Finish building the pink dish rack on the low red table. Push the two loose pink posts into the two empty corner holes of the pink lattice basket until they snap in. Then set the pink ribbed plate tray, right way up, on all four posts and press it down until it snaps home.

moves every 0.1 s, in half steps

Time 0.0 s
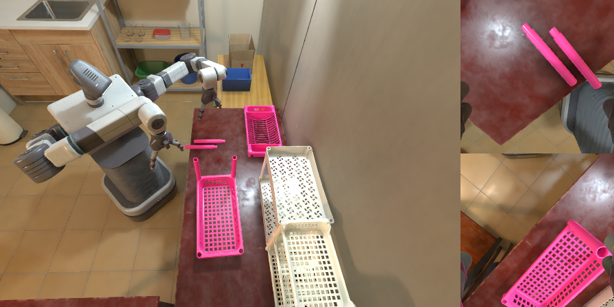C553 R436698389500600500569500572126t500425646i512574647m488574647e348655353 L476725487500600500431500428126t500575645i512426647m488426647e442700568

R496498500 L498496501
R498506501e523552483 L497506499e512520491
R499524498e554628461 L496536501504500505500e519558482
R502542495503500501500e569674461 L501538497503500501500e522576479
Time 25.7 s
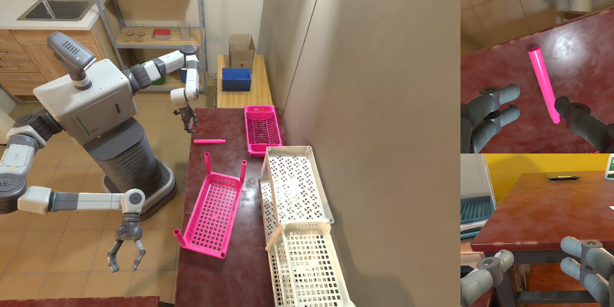C553 R411720286503526404400499496045t500468645i512531647m488531647e321669332 L452748476522598500527493596034t500526646i512475647m488475647e440688570

L508540505492468496500e498510501
L506528504496480499500
L505522502496486499500
L505522507497486499500e497516499
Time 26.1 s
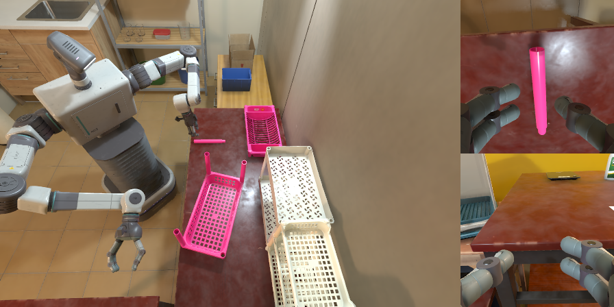C553 R411720286503526404400499496045t500468645i512531647m488531647e321669332 L454756477523597500508498600034t500526646i512475647m488475647e439690571

L504524505497486499500e492540501
L503532503497488499500e485560499
L503538501497490499500e483560500
L500530500e490538497
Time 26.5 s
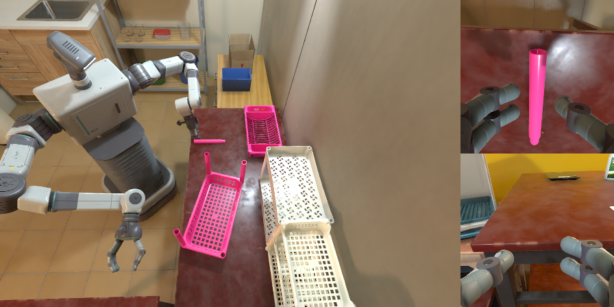C553 R411720286503526404400499496045t500468645i512531647m488531647e321669333 L456763478524597501498500600034t500526646i512475647m488475647e435702571

L496518501e496520499
L496504501
hold
hold
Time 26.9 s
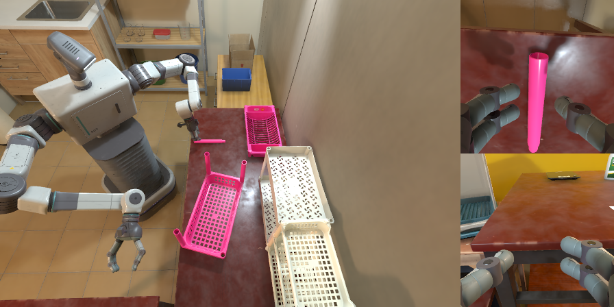C553 R411720286503526404400499496045t500468645i512531647m488531647e320669332 L456766478524597501498500600034t500526646i512475647m488475647e434705571

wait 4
L499496503
hold
hold
L496498501
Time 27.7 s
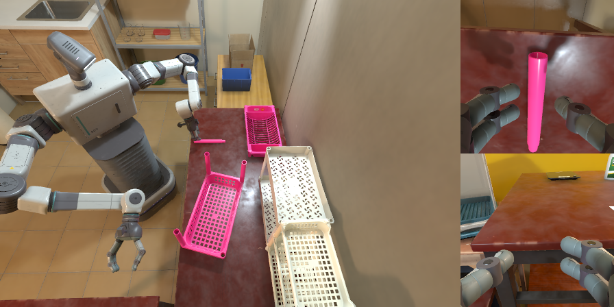C553 R411720286503526404400499496045t500468645i512531647m488531647e321669332 L456766478524597501498500600034t500526646i512475647m488475647e434705571

L496504501e500506500
L496514501e495518498
L494528502e487530498
L494540500e482538498
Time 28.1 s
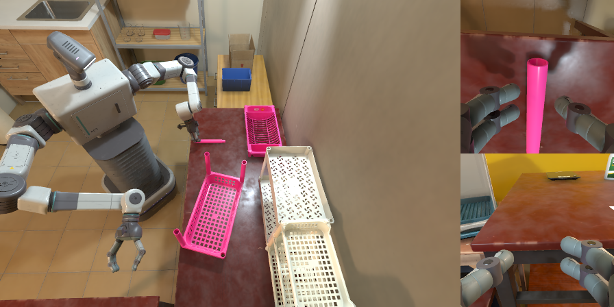C553 R411720286503526404400499496045t500468645i512531647m488531647e321669333 L455771478524597501498500600034t500526646i512475647m488475647e432709571

L496544499497500499500e475546494
L496540501e471548496
L496528501e476540494
L498514501e485526493
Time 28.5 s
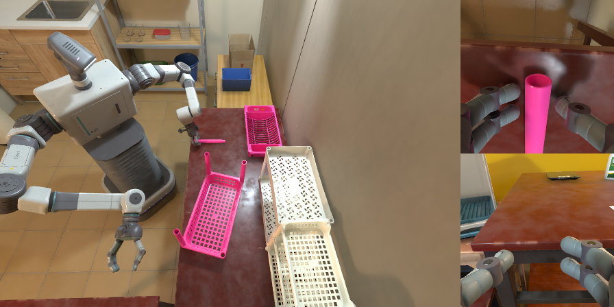C553 R411720286503526404400498496045t500468645i512531647m488531647e321669332 L455779478524597500498501600033t500526646i512476646m488475647e425719571

L498506501e494514494
Le500508494
Li500498501
Lt500494500i500503501m500505500
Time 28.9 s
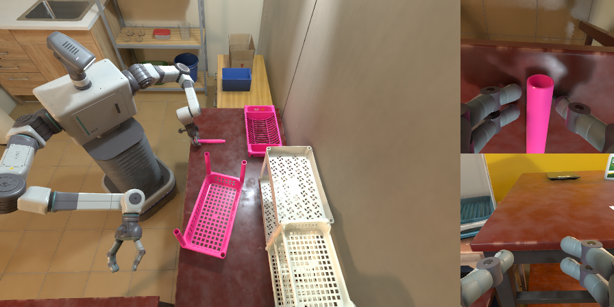C553 R411721286503526404400499496045t500468645i512531647m488531647e321669332 L455779477524597499498501600033t500526646i512477645m488475647e424721571

hold
Lt500494500m500505500
Lt500494500i500503501m500505500
Lt500495500i500503501m500505500
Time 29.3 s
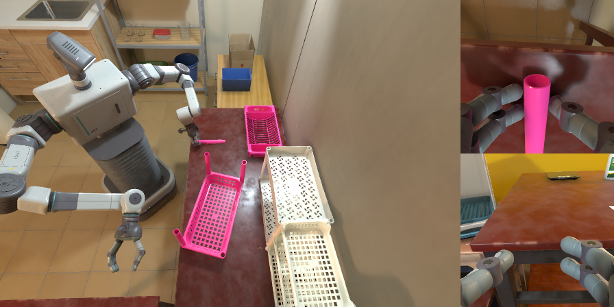C553 R411720286503526404400499496045t500468645i512531647m488531647e321669332 L455779477524597499498502600023t500519646i512478646m488480647e424721571

Lt500499500i500504501m500501500
R498496501
Li500504500
Li500505500
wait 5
Lt500482493i500513496m500514495
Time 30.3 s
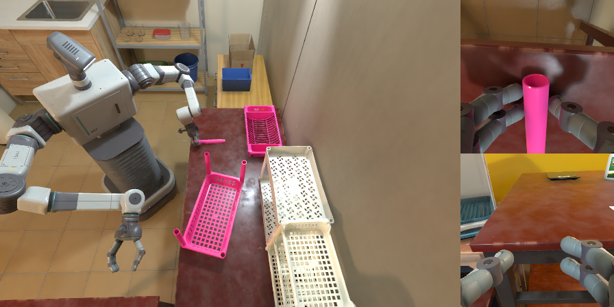C553 R411720286503526404400499496045t500468645i512531647m488531647e321669332 L455779477524597498498502600022t500519646i512478647m488480647e424721571

Lt500467482i500525490m500527488
Lt500458470i500534483m500536480
Lt500460471
Lt500461472i500534483m500537480
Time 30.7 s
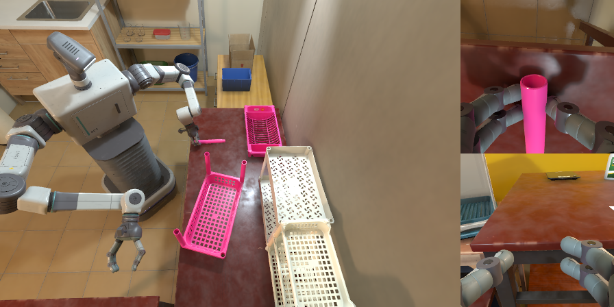C553 R411720286503526404400499496045t500468645i512531647m488531647e321669332 L455779477524597499498502600017t500514644i512480646m488481647e424721571

Lt500462473
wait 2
L496496506
L496488506
L494472502502502499500t500464475i500533484m500535481
